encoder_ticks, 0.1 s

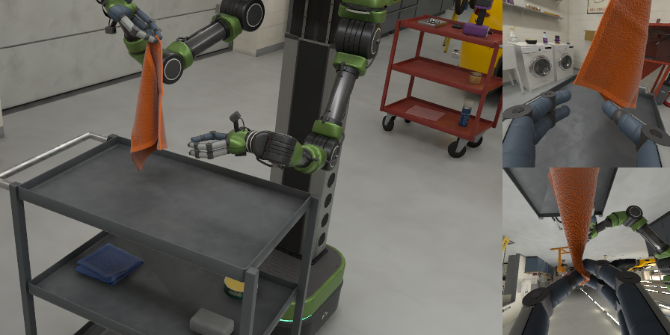R joints 8 63 86 59 -99 -140, 662 -100 1258, -20 83 -53, -97 -23 0, 0, tips 0 -8 145, 12 3 147, -12 4 148. L joints 6 26 92 90 -105 33, 657 51 1002, 54 -83 -17, -84 -54 0, 40, tips 0 29 146, 12 -28 147, -12 -28 147. Torso joints 495. Camera 1776 926 1637, -76 -47 -44, -56 82 8
2142,2767,3031,2716,917,454,0,0,-8,145,12,3,147,-12,4,148,2116,2339,3100,3067,850,2426,40,0,29,146,12,-28,147,-12,-28,147,495

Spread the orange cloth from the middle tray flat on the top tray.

2142,2767,3030,2716,917,453,0,0,18,130,12,-18,135,-12,-18,135,2116,2339,3099,3066,850,2426,41,0,29,146,12,-28,146,-12,-28,147,495
